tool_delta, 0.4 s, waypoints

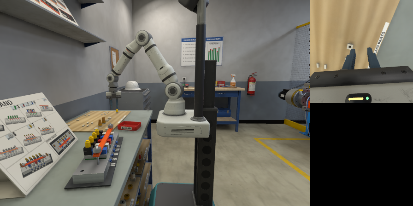R -319 251 1244, 0 100 -1, 96 0 26, 28. Base. Camera 347, 0 18 98, 100 2 0

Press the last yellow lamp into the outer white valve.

R665524514500501503500 B500500500
